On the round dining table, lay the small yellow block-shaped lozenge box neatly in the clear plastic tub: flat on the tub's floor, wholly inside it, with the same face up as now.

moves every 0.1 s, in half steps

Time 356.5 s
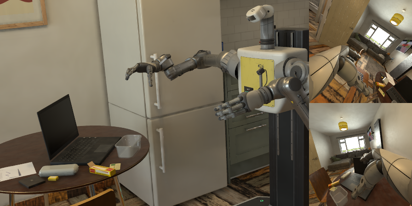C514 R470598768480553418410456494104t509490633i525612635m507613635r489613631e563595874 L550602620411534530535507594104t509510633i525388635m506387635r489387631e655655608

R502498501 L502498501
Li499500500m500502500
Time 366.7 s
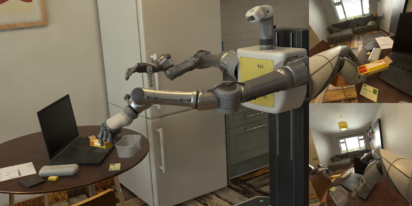C514 R470598768480553418410456494104t509490633i525612635m507613635r489613631e563594874 L437637653465590525576511564016t515472634i516428635m507452569r489454560e558596631

L521476539490536505500t500488497
L520478541487536502500t500488497
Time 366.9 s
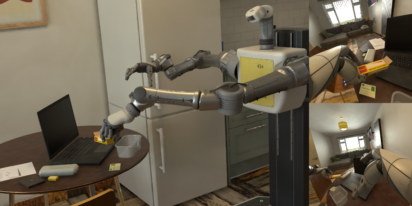C514 R470598768480553418410456494104t509490633i525612635m507613635r489613631e563594874 L439635657466591526583516553017t515472634i516428635m507452568r489454560e560596628

L519480542485534499500t500488497i502512497
L519482542484534499500t500488497
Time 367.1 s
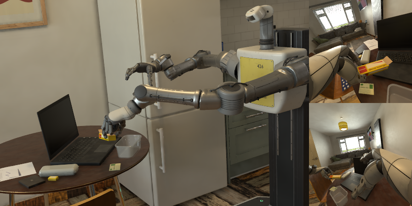C514 R470598768480553418410456494104t509490633i525612635m507613635r489613631e563594874 L441633662470592525589518542017t515472634i516428635m507452568r489453560e560595627

L519484544482534496500t500488497
L518486542484532492500t500488497
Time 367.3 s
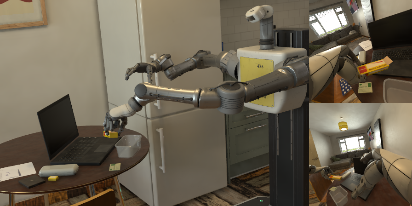C514 R470598768480553418410456494104t509490633i525612635m507613635r489613631e563594874 L443632666474594522594520529017t515472634i516428635m507452568r489453560e560594627

L519490544482530490500t500488497e485498525
L519492544482530490500t500488497e485496527
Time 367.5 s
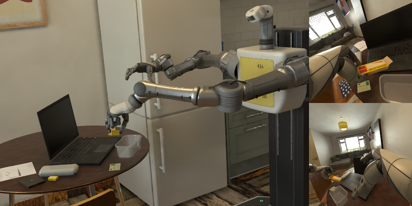C514 R470598768480553418410456494104t509490633i525612635m507613635r489613631e563594874 L444631669478596519596518520017t515472634i516428635m507452568r489453560e559594629

L518494546483530488500t500488497
L520496547481530487500t500488497
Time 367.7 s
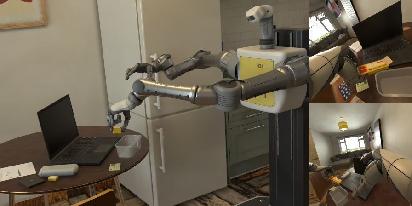C514 R470598768480553418410456494104t509490633i525612635m507613635r489613631e563594874 L446631675485598514599514506017t515472634i516428635m507452568r489453560e557592632

L521500549482528485500t499488497
L521502551482526485500t499488497
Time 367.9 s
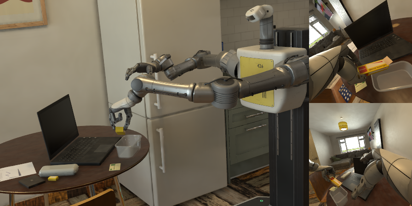C514 R470598768480553418410456494104t509490633i525612635m507613635r489613631e563594874 L448631680491599508599509495017t515472634i516428635m507452568r489453560e555591635

L520504547485522487500t499488497
L518508540489518490500t499488497
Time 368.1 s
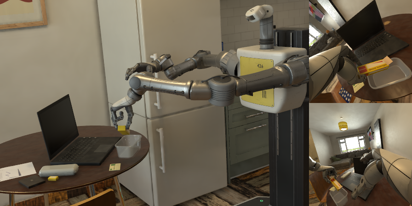C514 R470598768480553418410456494104t509490633i525612635m507613635r489613631e563594874 L451632685496600503599504486017t515472634i516428635m507452568r489453560e554589639

L514508528494512494500t499488497
L511508518497506497500t499488497
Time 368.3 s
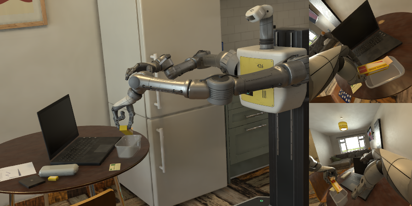C514 R470598768480553418410456494104t509490633i525612635m507613635r489613631e563594874 L452633688499600500598501481017t515472634i516428635m507452568r489453560e553589641

L508504509t499488497
L507502504t499488497
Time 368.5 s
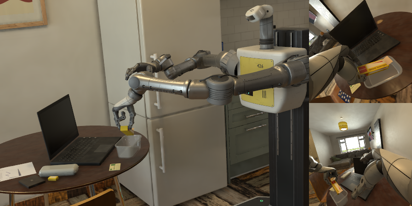C514 R470598768480553418410456494104t509490633i525612635m507613635r489613631e563594874 L452634689500600499598500480017t515472634i516428635m507452568r489453560e553589642

L504500501500500500500t499488497
Lt499488497
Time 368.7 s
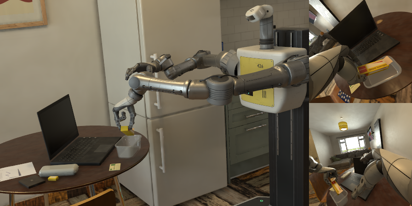C514 R470598768480553418410456494104t509490633i525612635m507613635r489613631e563594874 L453634690500600499598500480017t515472634i516428635m507452568r489453560e553590642

Lt499488497
L504496499t499488497
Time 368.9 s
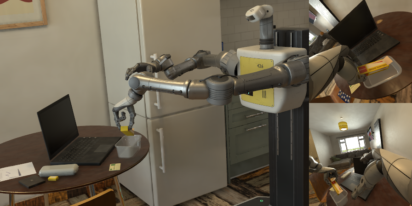C514 R470598768480553418410456494104t509490633i525612635m507613635r489613631e563594874 L453634690500600499598500480017t515472634i516428635m507452568r489453560e552590642

Lt499488497
Lt499488497
Lt499488497
Lt498488497
L503498499t498488497
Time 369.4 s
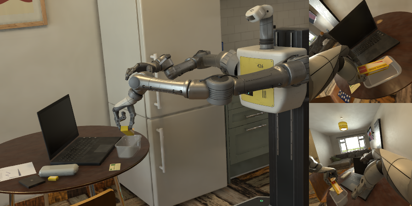C514 R470598768480553418410456494104t509490633i525612635m507613635r489613631e563594874 L453634689500600499598500480017t515472634i516428635m507452568r489453560e553590642

L501498498t498488497
Lt498488497
